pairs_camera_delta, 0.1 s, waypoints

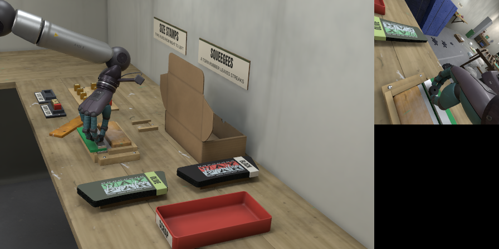R -262 33 1414, -4 93 37, -51 30 -81, 20, tips 12 27 124, 24 63 125, 6 62 125, -10 42 56, -22 42 51. Base. Camera 631, 4 -93 -37

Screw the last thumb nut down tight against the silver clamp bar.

position x=+0 y=+0 z=+0 rotation rx=-0.6 ry=+13.2 rz=+5.3 grip=-14 thumb thumb_x=+7 thumb_y=+7 thumb_z=-1 index index_x=-1 index_y=-3 index_z=-1 middle middle_x=-1 middle_y=-5 middle_z=-2 ring ring_x=-1 ring_y=+1 ring_z=-1 little little_x=+0 little_y=+0 little_z=-1 | base forward=+0 left=+0 turn_left=+0.0
